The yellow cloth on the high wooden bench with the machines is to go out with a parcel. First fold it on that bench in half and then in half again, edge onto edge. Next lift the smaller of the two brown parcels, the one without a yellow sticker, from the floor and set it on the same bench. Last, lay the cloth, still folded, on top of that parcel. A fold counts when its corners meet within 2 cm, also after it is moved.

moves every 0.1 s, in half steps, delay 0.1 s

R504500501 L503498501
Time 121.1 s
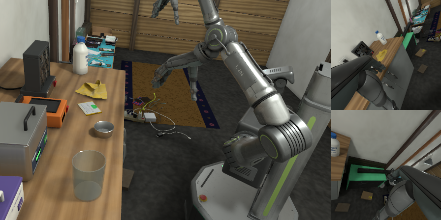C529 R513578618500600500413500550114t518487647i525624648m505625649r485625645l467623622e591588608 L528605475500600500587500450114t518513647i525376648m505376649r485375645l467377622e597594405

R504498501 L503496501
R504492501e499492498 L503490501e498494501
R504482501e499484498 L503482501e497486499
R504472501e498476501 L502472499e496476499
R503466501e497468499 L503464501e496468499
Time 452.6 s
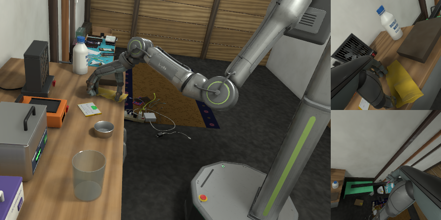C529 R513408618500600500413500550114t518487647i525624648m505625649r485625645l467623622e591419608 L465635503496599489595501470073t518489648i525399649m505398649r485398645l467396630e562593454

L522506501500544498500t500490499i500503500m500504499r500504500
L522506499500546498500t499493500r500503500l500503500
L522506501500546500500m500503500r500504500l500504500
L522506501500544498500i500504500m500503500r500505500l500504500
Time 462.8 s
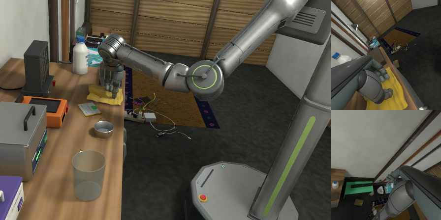C529 R513408618500600500413500550114t518487647i525624648m505625649r485625645l467623622e591419608 L472634508500600500509500400028t518467648i525421649m505421649r485420645l467418630e546580445

L504504500
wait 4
L502500502
L502502502
hold
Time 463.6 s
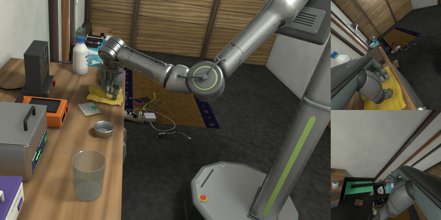C529 R513408618500600500413500550114t518487647i525624648m505625649r485625645l467623622e591419608 L472635507500600500509500400028t518467648i525421649m505421649r485420645l467418630e547581446

L504504500
hold
hold
Lt500496500i500503500m500504500r500503500l500504500
Lt500494500i500505500m500505500r500505500l500505500
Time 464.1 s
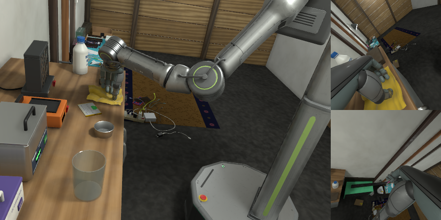C529 R513408618500600500413500550114t518487647i525624648m505625649r485625645l467623622e591419608 L472635508500600500509500400028t518468648i525422649m505421649r485420645l467418630e546581446

L502502500i500505500m500505500r500505500l500505500
Lt500493500i500505500m500506500r500505500l500505500
Lt500493500i500505500m500505500r500505500l500505500
Lt500493500i500505500m500506500r500505500l500505500
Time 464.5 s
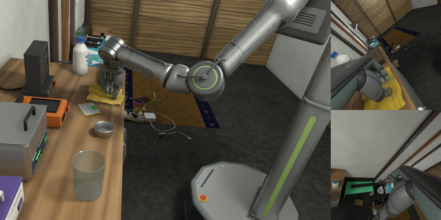C529 R513408618500600500413500550114t518487647i525624648m505625649r485625645l467623622e591419608 L472635507500600500509500400018t518464649i525428649m505428649r485427645l467425630e546581446

Lt500492499i500506500m500506500r500505500l500505500
Lt500491499i500506500m500506500r500505500l500505500
L504502502t500492499i500506500m500506500r500505500l500505500
Lt500493500i500506500m500506500r500505500l500505500
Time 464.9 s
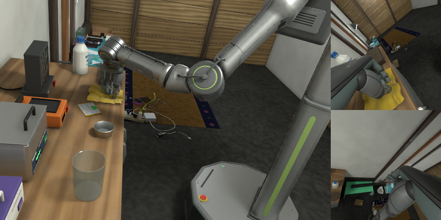C529 R513408618500600500413500550114t518487647i525624648m505625649r485625645l467623622e591419608 L472635507500600500509500400003t518456649i525435650m505436650r485433645l467431630e546580446

L504502500t500494499i500506499m500506499r500505500l500505500
Lt500493499i500506498r500505500l500505500
Li500503499m500501499r500505500l500505500
Lt501488496i499507497m500503498r500504500
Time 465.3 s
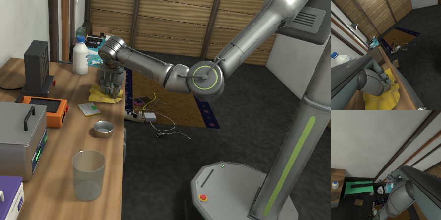C529 R513408618500600500413500550114t518487647i525624648m505625649r485625645l467623622e591419608 L472635508500600500509500400000t517453649i526438650m505441650r485440645l467438630e546581446

L502504500t502480492i498512496m500505497
Lt503475490i498515495m501507497
hold
hold
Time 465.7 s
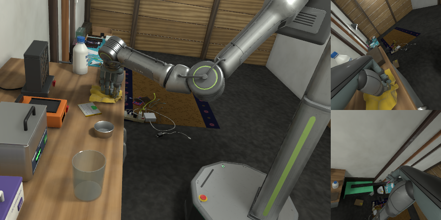C529 R513408618500600500413500550114t518487647i525624648m505625649r485625645l467623622e591419608 L472635508500600500509500400000t517452649i525439650m505441649r485443645l467440630e546581446

L502502500
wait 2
L502498500t503479491i499512495m500504497r500498500l500498500
L502494500t502492496i499502498m500496499r499491500l499494500
L504492500t501507499i499489500m500487500r500490499l499486500
L504488500t501512500i499485500m500486500r500486500l500484500
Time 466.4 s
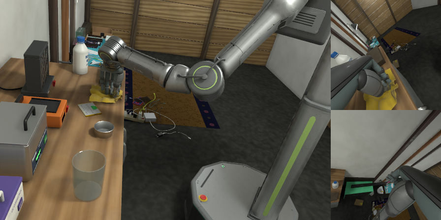C529 R513409618500600500413500550114t518487647i525624648m505625649r485625645l467623622e591419608 L472635508500600500509500400000t517452647i526437650m505438648r485438645l467436630e546580446

L504482500t501515501i500486500m500487501l500489500
L502474500t500508500i500494499m500494500r500492500l501494500
L500458500t500502500r500496500
L496446500i500501500
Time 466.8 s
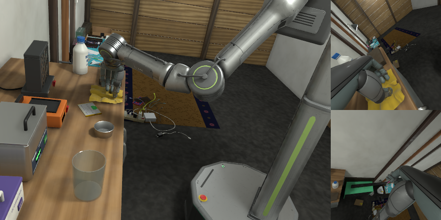C529 R513408618500600500413500550114t518487647i525624648m505625649r485625645l467623622e591419608 L472632507500600500509500400023t518465648i525423649m505424649r485425644l467422630e546580445

L496454500
hold
hold
hold
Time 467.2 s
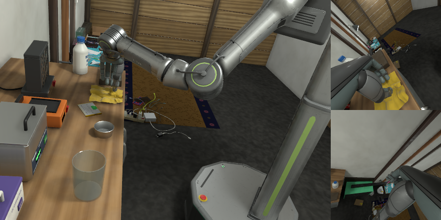C529 R513408618500600500413500550114t518487647i525624648m505625649r485625645l467623622e591419608 L472626507500600500509500400022t518464648i525424649m505424649r485424645l468422630e544578443

hold
L480488499
L454476499
L428464496500498500500
L416460496
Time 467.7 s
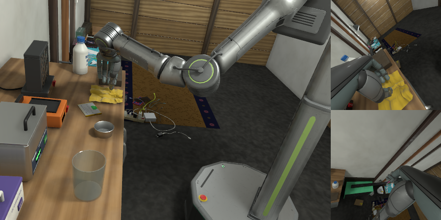C529 R513408618500600500413500550114t518487647i525624648m505625649r485625645l467623622e591419608 L467624507500600500509500400022t518464648i525424649m505424649r485424645l468422630e542576444

L420460494
L434466496500498500500
L460476499
L482486499
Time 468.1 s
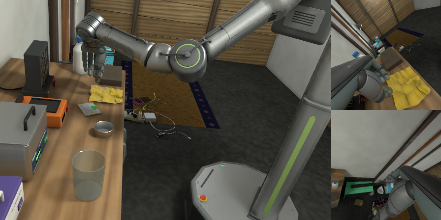C529 R513409618500600500413500550114t518487647i525624648m505625649r485625645l467623622e591419608 L454618506501600500510500401022t518464648i525424649m505424649r485424645l468421630e531568449

hold
hold
hold
hold
L518512503500502502500t500504500i500496500m500496500r500496500l500496500
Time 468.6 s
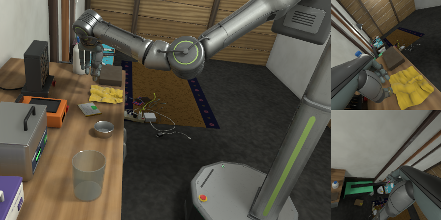C529 R513408618500600500413500550114t518487647i525624648m505625649r485625645l467623622e591419608 L452617506500600500511500401022t518464648i525424649m505424649r485424645l468421630e529567451

L534526503498504502500t500507500i500493500m500493500r500492500l500492500
L548542505498506500500t500507500
L550552505500506500500
L548558505
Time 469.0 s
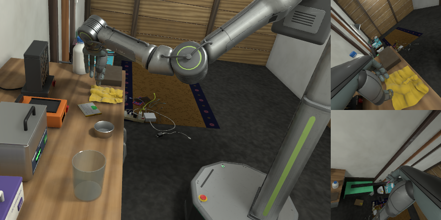C529 R513408618500600500413500550114t518487647i525624648m505625649r485625645l467623622e591419608 L457622507500600500509500400035t518471648i525418649m505418649r485416645l468414630e532570450

L542560503500504500500
L530552503
L520544503
L512526502
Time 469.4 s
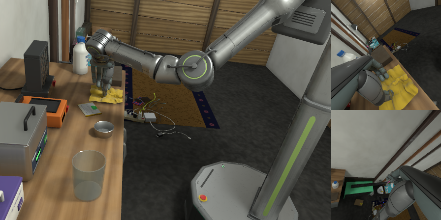C529 R513408618500600500413500550114t518487647i525624648m505625649r485625645l467623622e591419608 L463633507500600500506500400037t518472648i525417649m505417649r485416645l468414630e538575450

hold
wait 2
L502498500
L502502500
L502504500
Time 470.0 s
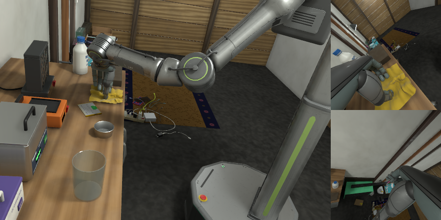C529 R513408618500600500413500550114t518487647i525624648m505625649r485625645l467623622e591419608 L464635507500600500506500400037t518472648i525417649m505417649r485416645l468414630e539577451

L504506500
Li500499500
hold
L502504500
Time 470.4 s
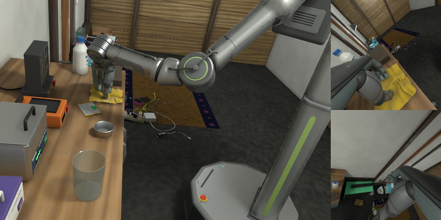C529 R513408618500600500413500550114t518487647i525624648m505625649r485625645l467623622e591419608 L464635507500600500506500400037t518472648i525418649m505417649r485416645l468414630e539577451

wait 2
Lt500497500i500502500m500503500r500503500l499503500
Lt500496500i500504500m500504500r500505500l499504500
Lm500504500l500505500
Lt500495500i500504500m500504500r500505500l500505500
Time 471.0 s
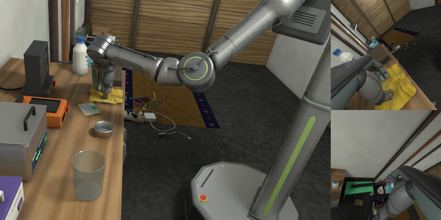C529 R513408618500600500413500550114t518487647i525624648m505625649r485625645l467623622e591419608 L464635507500600500506500400033t518471648i525420649m505420649r485420645l467417630e539577451

Lt500495500i500504500m500504500r500505500l500505500
Lt500495500i500504500m500504500r500505500l500505500
Lt500494499i500504500m500504500r500505500l500506500
Lt500493499i500504500m500504500r500505500l500506500
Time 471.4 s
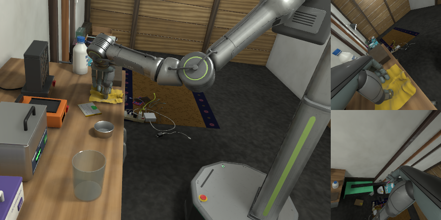C529 R513408618500600500413500550114t518487647i525624648m505625649r485625645l467623622e591419608 L464635507500600499506499400027t518470649i525424649m505425649r485426645l467423630e539577451

L504504502i500504500m500504500r500505500l500506500
Lt500495500i500504500m500504500r500505500l500506500
Lt500496500i500504500m500504500r500505500l500506500
Lt500496500i500504500m500504500r500505500l500506500
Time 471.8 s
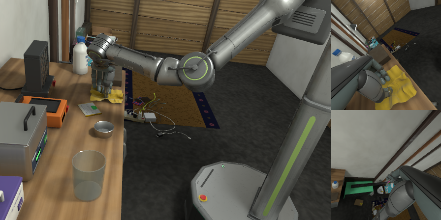C529 R513408618500600500413500550114t518487647i525624648m505625649r485625645l467623622e591419608 L464635508500600500506500400016t518464648i525429649m505430649r485432645l467431630e539577451

Lt500495500i500504500m500505500r500505500l500506500
Lt500495500i500504500m500505500r500505500l500506500
Lt500494500i500504500m500505500r500505500
Lt500493500i500505500m500505500r500505500
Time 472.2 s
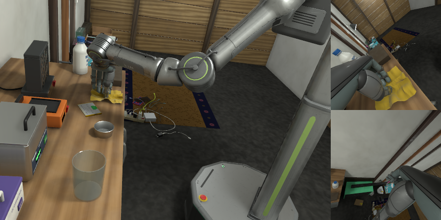C529 R513408618500600500413500550114t518487647i525624648m505625649r485625645l467623622e591419608 L464635507500600499506499400008t518461648i525434649m505436649r485438645l467439630e539577451

Lt500492499i500505500m500505500
Lt500491499i500505500m500505500
Lt500490499i500506499
L504504502
